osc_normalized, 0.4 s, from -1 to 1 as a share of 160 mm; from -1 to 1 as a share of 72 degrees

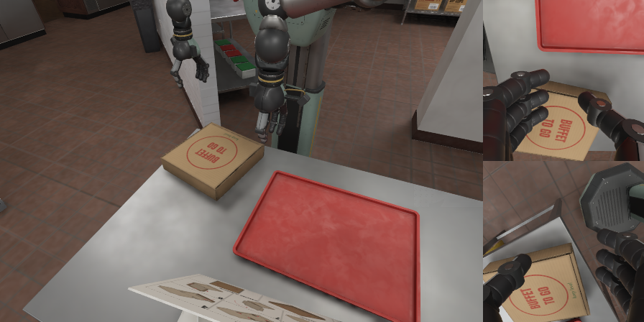R 381 -206 1086, 0 1 -100, -98 22 0, 69, tips 0 -44 145, 23 43 147, 0 43 146, -23 43 147. L 500 194 1086, 0 0 -100, 99 13 0, 30, tips 0 25 145, 23 -23 147, 0 -23 147, -23 -23 147. Base. Camera 1025 495 1526, -59 -45 -67, -58 81 -3

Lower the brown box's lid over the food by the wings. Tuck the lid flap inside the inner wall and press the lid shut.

done
